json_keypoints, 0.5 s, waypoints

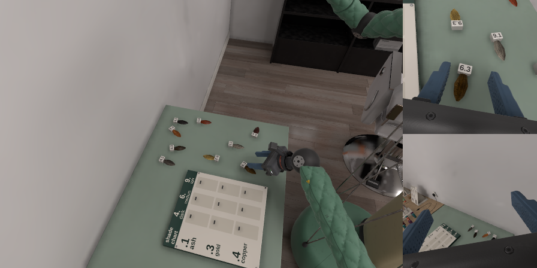R 751 -421 579, 62 78 -9, 76 -63 -14, 110. L 614 82 77, 73 -25 -63, -33 -95 -1, 54. Base. Camera 647 667 916, 19 -60 -78, -96 -29 -1
{"right": {"points": [675.9, -514.2, 590.1, 701.0, -380.1, 587.6, 800.4, -462.1, 570.0]}, "left": {"points": [525.7, 111.5, 152.5, 601.8, 46.8, 76.4, 625.8, 116.5, 76.8]}, "base": [0.0, 0.0, 0.000]}

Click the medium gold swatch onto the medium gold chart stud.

{"right": {"points": [676.1, -514.4, 590.0, 701.2, -380.3, 587.5, 800.6, -462.2, 569.8]}, "left": {"points": [565.9, 106.1, 98.8, 636.3, 40.8, 18.7, 661.9, 106.3, 18.7]}}
